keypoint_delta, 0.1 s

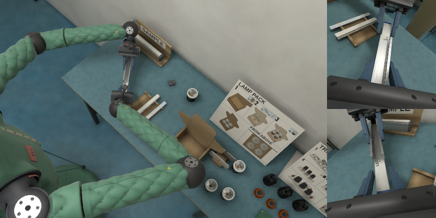R -138 1381 710, 8 56 82, 100 0 -9, 36. L -128 1366 826, -7 69 -72, -99 1 10, 32. Base. Camera 1470, 5 92 39, 100 -5 0

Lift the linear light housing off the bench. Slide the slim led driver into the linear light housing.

R496504460501495503501495503 L500499499532499497469500504 B500500500
